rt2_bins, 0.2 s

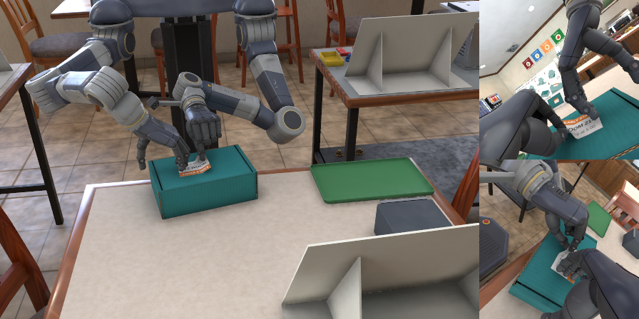R 522 -77 858, -8 -12 -99, -22 97 -10, 69, tips 15 5 125, 22 89 126, 3 90 126, -12 89 122, -28 91 109. L 496 22 853, 61 10 -79, -76 -19 -62, 0, tips 14 -41 123, 17 -50 124, 6 -45 62, -10 -43 56, -22 -42 51. Base. Camera 1527 29 1428, -86 7 -50, 10 99 -4

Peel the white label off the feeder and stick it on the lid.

0 127 131 120 128 128 129 73 128 128 128 128 128 128 128 128 128 128 128 128 128 128 128 128 128 128 128 128 128 255 128 128 128 128 128 128 128 128 128 128 128 128 128 128 128 128 128 128
